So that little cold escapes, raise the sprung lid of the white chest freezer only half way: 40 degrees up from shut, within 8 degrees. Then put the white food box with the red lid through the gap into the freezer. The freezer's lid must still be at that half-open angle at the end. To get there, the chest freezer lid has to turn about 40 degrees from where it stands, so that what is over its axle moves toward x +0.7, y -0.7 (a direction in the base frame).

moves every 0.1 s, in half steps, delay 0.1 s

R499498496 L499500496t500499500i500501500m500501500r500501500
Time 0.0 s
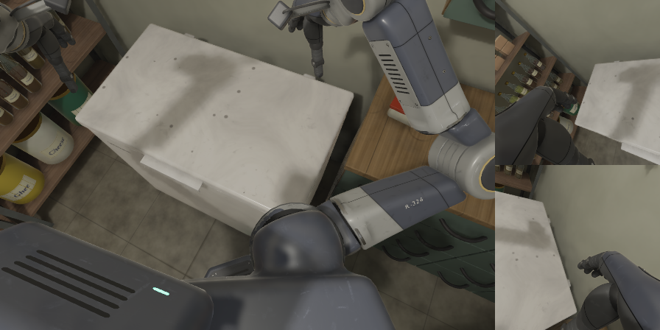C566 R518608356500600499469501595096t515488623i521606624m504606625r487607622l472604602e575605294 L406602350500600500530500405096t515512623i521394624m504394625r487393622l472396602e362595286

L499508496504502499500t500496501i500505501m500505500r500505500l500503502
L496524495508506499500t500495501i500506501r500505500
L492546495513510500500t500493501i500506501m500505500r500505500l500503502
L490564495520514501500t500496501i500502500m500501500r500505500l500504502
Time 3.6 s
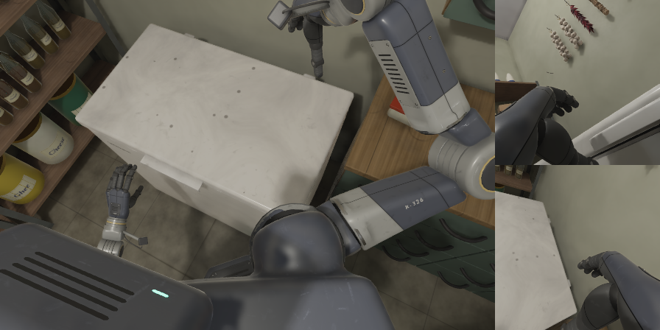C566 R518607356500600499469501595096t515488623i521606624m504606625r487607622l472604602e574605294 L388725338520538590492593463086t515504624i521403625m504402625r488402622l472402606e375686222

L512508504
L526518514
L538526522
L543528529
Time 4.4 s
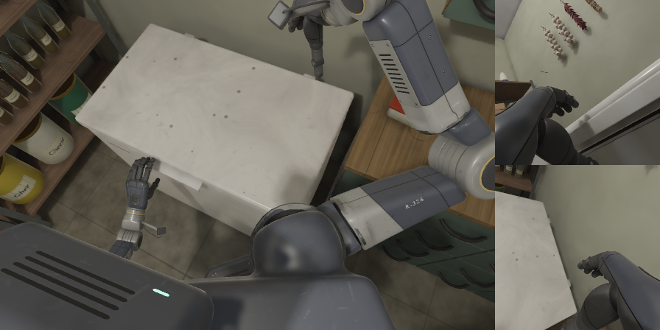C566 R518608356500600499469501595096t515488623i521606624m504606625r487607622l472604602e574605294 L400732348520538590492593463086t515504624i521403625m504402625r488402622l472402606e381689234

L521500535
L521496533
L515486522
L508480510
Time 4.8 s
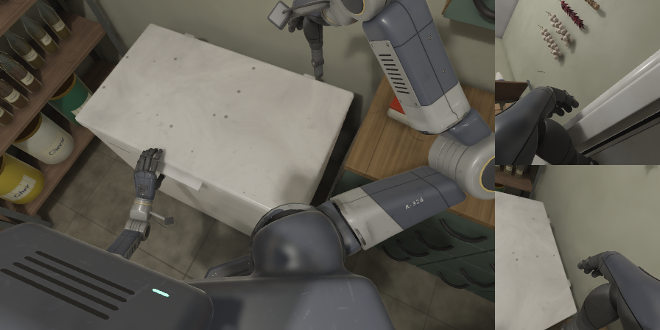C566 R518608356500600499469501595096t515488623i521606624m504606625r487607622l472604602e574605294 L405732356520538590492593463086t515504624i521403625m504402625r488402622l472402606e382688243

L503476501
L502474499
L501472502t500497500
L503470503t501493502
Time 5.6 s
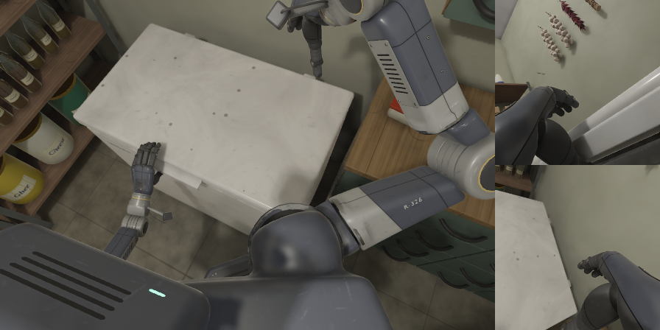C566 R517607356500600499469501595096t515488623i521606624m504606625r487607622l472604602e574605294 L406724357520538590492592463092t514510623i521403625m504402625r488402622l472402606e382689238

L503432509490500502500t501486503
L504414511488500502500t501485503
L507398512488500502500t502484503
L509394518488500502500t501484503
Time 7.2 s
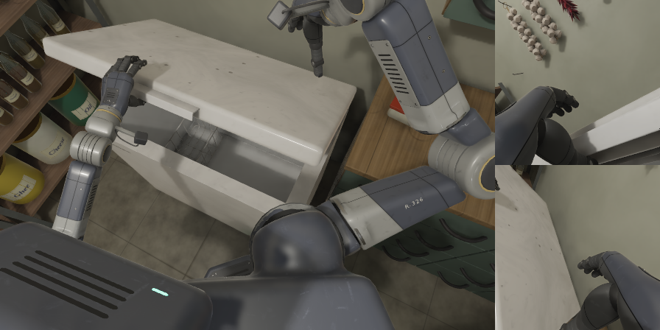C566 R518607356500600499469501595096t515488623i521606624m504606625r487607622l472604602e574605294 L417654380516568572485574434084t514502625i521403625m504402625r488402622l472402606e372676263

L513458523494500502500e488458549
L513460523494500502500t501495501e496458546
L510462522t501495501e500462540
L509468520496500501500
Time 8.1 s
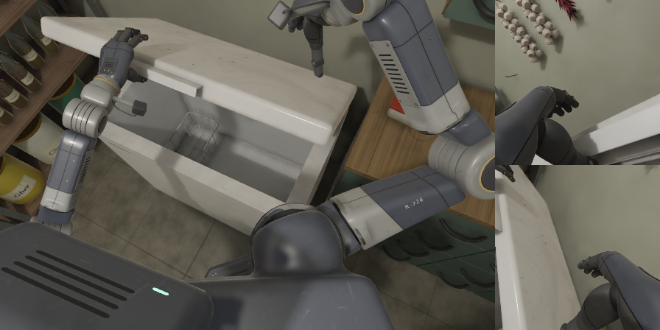C566 R518607356500600499469501595096t515488623i521606624m504606625r487607622l472604602e575605294 L420642388515572568484570430085t515502625i521403625m504402625r488402622l472402606e370663278

L493502486t501497500
L483504472
L468496460t500501500
L453482453t500503500
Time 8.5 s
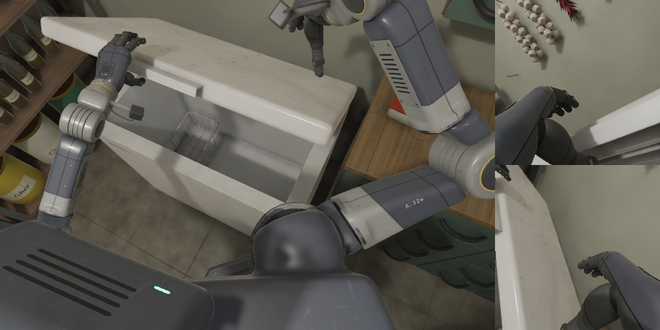C566 R518608356500600499469501595096t515488623i521606624m504606625r487607622l472604602e575605294 L417642383515572568484570430082t515500625i521403625m504402625r488402622l472402606e368665274

L440468445t500504500
L434464443e454490462
L440464447e457486465
L450470457e466488470
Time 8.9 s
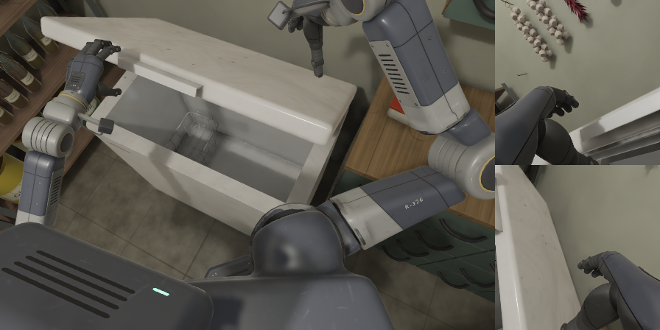C566 R518607356500600499469501595096t515488623i521606624m504606625r487607622l472604602e574605294 L404635372515572568484570430086t515504625i521403625m504402625r488402622l472402606e359664266

L462476467e477490477
L475484477e484492485
L487492488
hold
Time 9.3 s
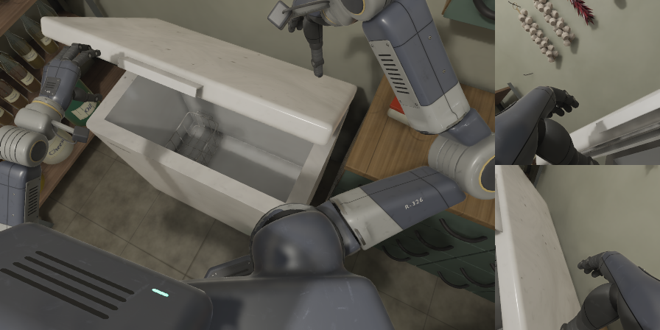C566 R518607356500600499469501595096t515488623i521606624m504606625r487607622l472604602e574605294 L399632367515572568484570430086t515504625i521403625m504402625r488402622l472402606e356663262

hold
hold
L500496489499506498500
L503494478501512497500
L505492466503520497500
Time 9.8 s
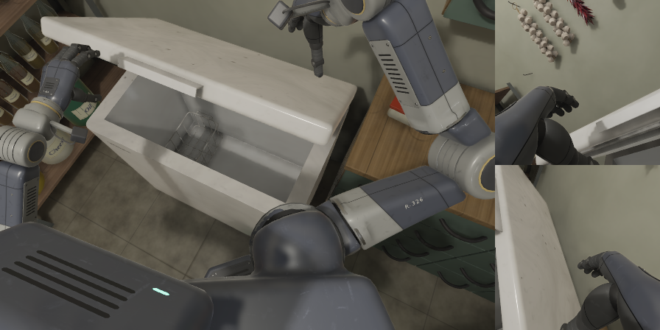C566 R518608356500600499469501595096t515488623i521606624m504606625r487607622l472604602e574605294 L399632367517572567483569430086t515504625i521403625m504402625r488402622l472402606e355663262

L506490457503528497500
L506486453502534495500
L507486450502536495500
L507486450502538495500
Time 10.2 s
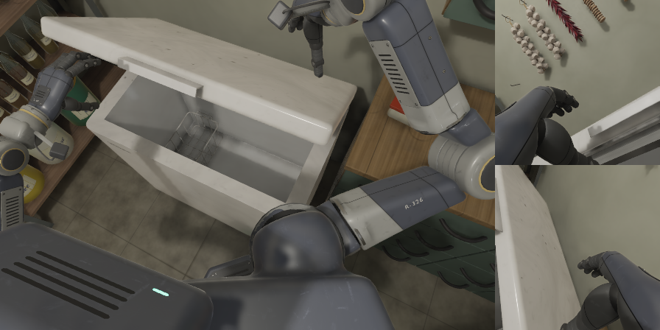C566 R518607356500600499469501595096t515488623i521606624m504606625r487607622l472604602e574605294 L401630359531570564472571436086t515504625i521403625m504402625r488402622l472402606e351662255

L509486450502538493500
L509486450502538493500
L509488450502538495500
L510488452504540494500
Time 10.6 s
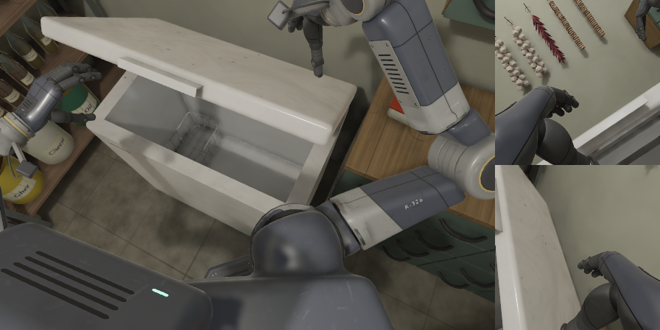C566 R518607356500600499469501595096t515488623i521606624m504606625r487607622l472604602e574605294 L403627348550568554459574447086t515504625i521403625m504402625r488402622l472402606e351663252

L512486451504540494500e503498509
L512486451502538495500e500494511
L510486452502538495500e501494515
L510488452502538495500e502494518
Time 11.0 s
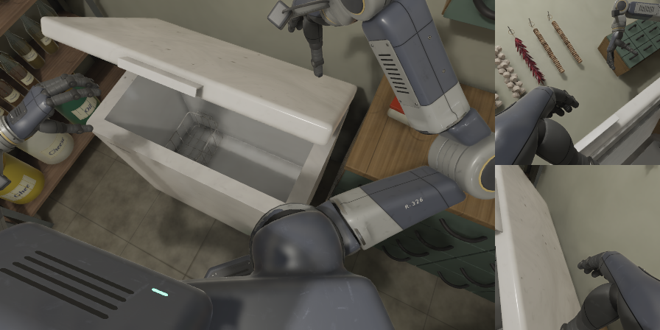C566 R518607356500600499469501595096t515488623i521606624m504606625r487607622l472604602e574605294 L406624337566564539448577462086t515504625i521403625m504402625r488402622l472402606e352664253

L512488451502538495500e502494518
L511488455502534495500e502494518
L509488461501530496500e504494516
L508492469501522497500e503494514
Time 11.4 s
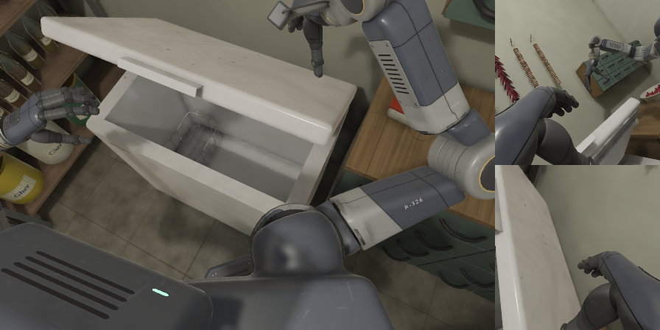C566 R518608356500600499469501595096t515488623i521606624m504606625r487607622l472604602e574605294 L409622326577560520443580479086t515504625i521403625m504402625r488402622l472402606e352663257

L505494479501516497500
L502496487
hold
hold
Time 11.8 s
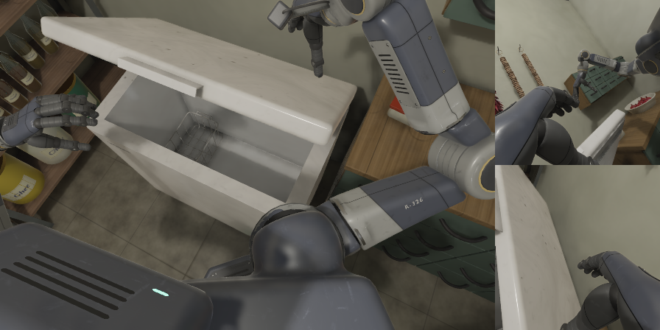C566 R518608356500600499469501595096t515488623i521606624m504606625r487607622l472604602e574605294 L410620322580559511442581487086t515504625i521403625m504402625r488402622l472402606e353662259

hold
hold
R516504492502506499500
R533508486504512501500
R554514478506518500500
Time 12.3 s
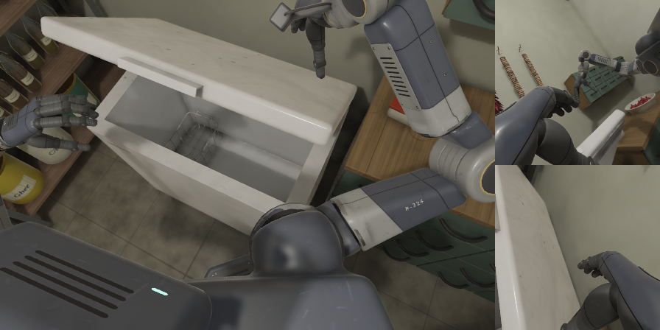C566 R520608355500600500472500596096t515488623i521606624m504606625r487607622l472604602e575606293 L410620322580559511443581487086t515504625i521403625m504402625r488402622l472402606e353662259

R573518471508522499500
R586524466511528500500e526540425
R594526466511532500500e522540415
R596526465510532498500
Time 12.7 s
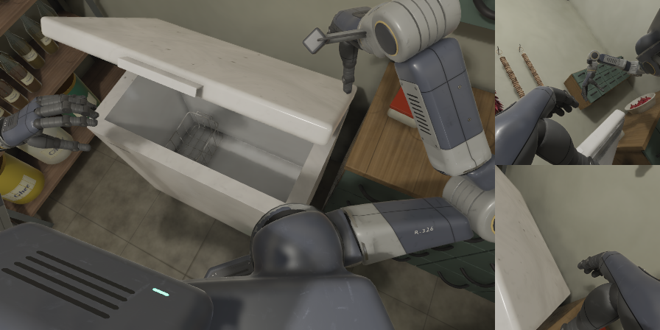C566 R539614349500600508494492600096t515488623i521606624m504606625r487607622l472604602e581616275 L410620322580559511442581487086t515504625i521403625m504402625r488402622l472402606e353662259

R596526465510532498500e507562438
R595528467510532498500e499578458
R595530469510532498500e491590476
R594538478512532498500e480600497
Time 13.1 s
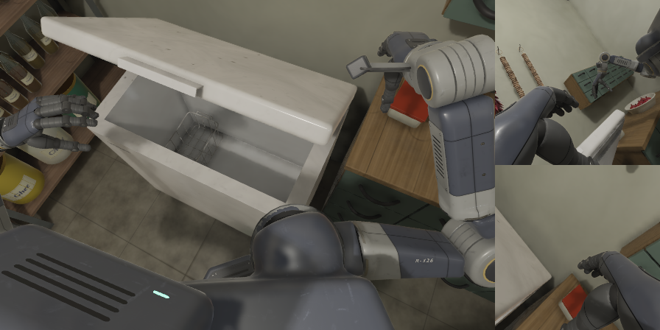C566 R558619343503599514514485598096t515488623i521606624m504606625r487607622l472604602e582627266 L410620322580559511442581487086t515504625i521403625m504402625r488402622l472402606e353662259

R590548488512532498500e470606511
R582558504511530496500e460606523
R575566517511528496500e450604531
R563572532511524494500e438600540
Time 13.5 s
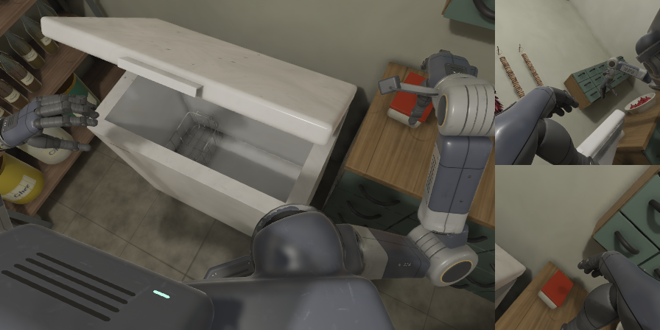C566 R577630343509597522536476590096t515488623i521606624m504606625r487607622l472604602e576649266 L410620322580559511442581487086t515504625i521403625m504402625r488402622l472402606e353662259

R553574540511522494500e432590540
R545570541508518493500e436572530
R537560537506516493500e443556525
R527544528507512495500e457538518
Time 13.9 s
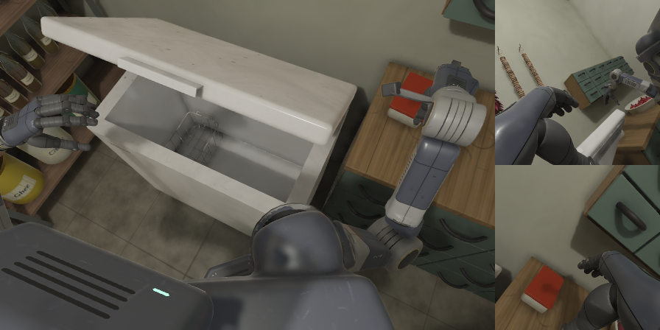C566 R589646351516595527548469582096t515488623i521606624m504606625r487607622l472604602e562669273 L410620322580559511442581487086t515504625i521403625m504402625r488402622l472402606e353662259

R518530519505508496500
R508514510
hold
hold
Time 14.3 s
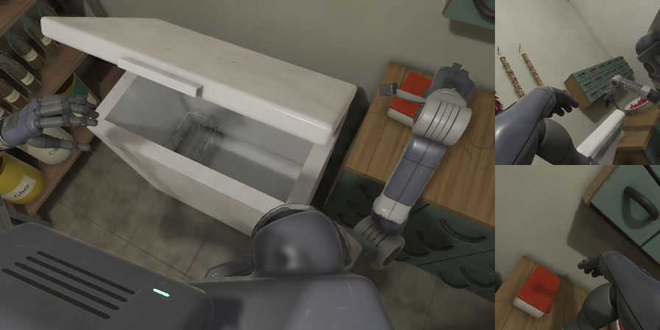C566 R593652355519594528552466578096t515488623i521606624m504606625r487607622l472604602e556675275 L410620322580559511442581487086t515504625i521403625m504402625r488402622l472402606e353662259

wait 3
R499496496
hold
R499496496
hold
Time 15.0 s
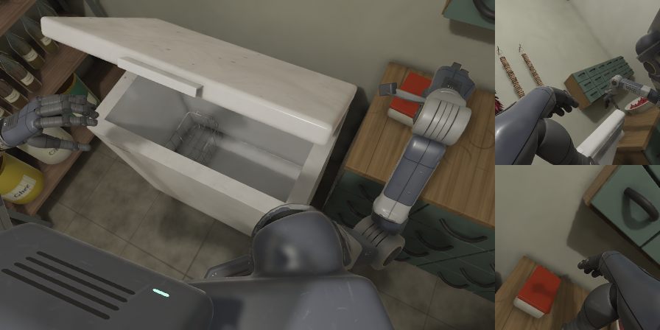C566 R593651355519594528552466578096t515488623i521606624m504606625r487607622l472604602e556674275 L410620322580559511442581487086t515504625i521403625m504402625r488402622l472402606e353662259

R499498496
hold
R499506496 L501506496
R499518498e500518500 L501518496e500516500
R499530498e503532501 L499532498e499530503
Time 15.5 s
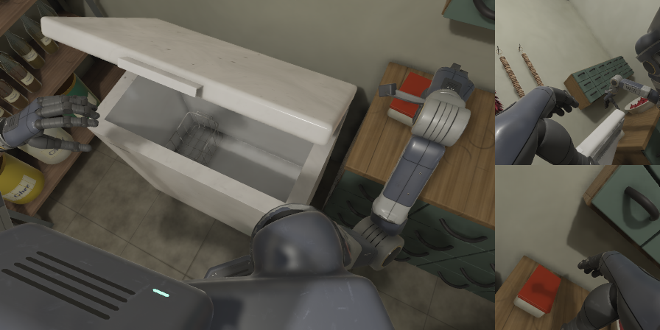C566 R593653355519594528552466578096t515488623i521606624m504606625r487607622l472604602e556676275 L411622321580559511442581487086t515504625i521403625m504402625r488402622l472402606e353664258

R499540498e501542502 L497542499e499540503
R499550498e493548498 L499550498e502546499
R499550498e493548498 L499550496e504546499
R501542496e498542501 L499542496e503542501
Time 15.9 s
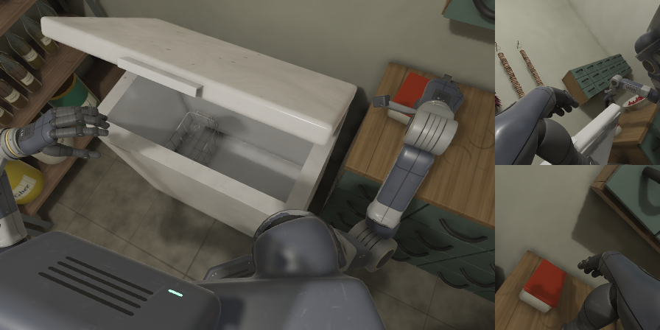C566 R593664355519594528552466578096t515488623i521606624m504606625r487607622l472604602e555686275 L410633322580559511442581487086t515504625i521403625m504402625r488402622l472402606e353674258

R501536496e501540502 L499538496e499538503
R499538498e501540502 L501540497e499540503
R499538498e501540502 L499540498e501540502
R499538498e500540500 L499540498e501540502
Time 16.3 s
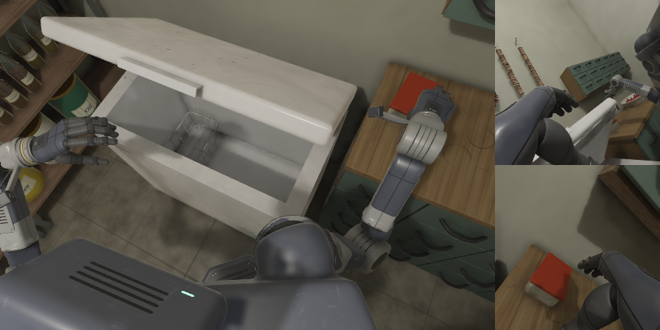C566 R593671355519594528552466578096t515488623i521606624m504606625r487607622l472604602e555693275 L410641322580559511442581487086t515504625i521403625m504402625r488402622l472402606e353681258

R499538498e500540500 L499538496e499538503
R499536496e503538501 L499536496e499538503
R499538496e501540502 L499540496e499540503
R499538498e501540502 L499540498e499540503
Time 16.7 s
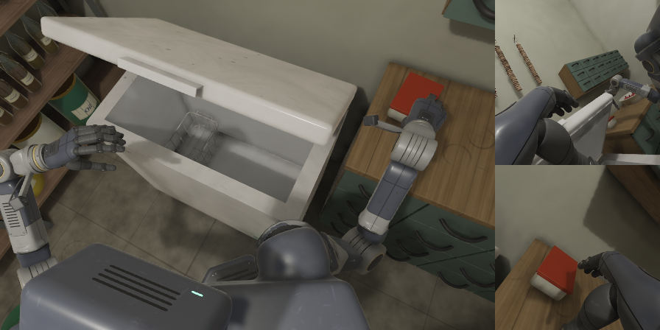C566 R593680355519594528552466578096t515488623i521606624m504606625r487607622l472604602e555702275 L410649322580559511442581487086t515504625i521403625m504402625r488402622l472402606e353689258

R499540498e501540502 L499540498e499540503
R499532498e505536502 L499532498e498536505
R499520498e508526504 L501522496e496526506
R499508498e506512504
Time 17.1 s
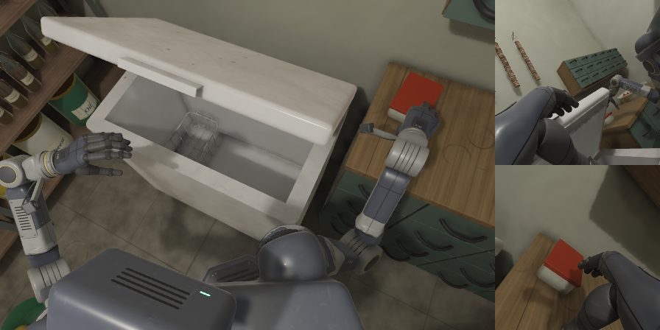C566 R593688355519594528552466578096t515488623i521606624m504606625r487607622l472604602e555710275 L410657322580559511442581487086t515504625i521403625m504402625r488402622l472402606e353698258

hold
hold
hold
hold
R507504512
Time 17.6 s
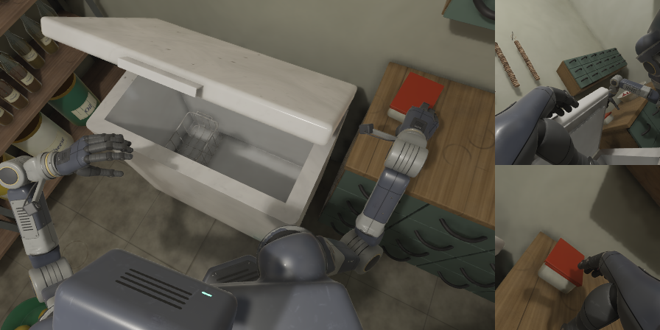C566 R593689355519594528552466578096t515488623i521606624m504606625r487607622l472604602e556712275 L410658321580559511442581487086t515504625i521403625m504402625r488402622l472402606e353700259

R515508531
R525512551
R532516565500502500500
R536522576
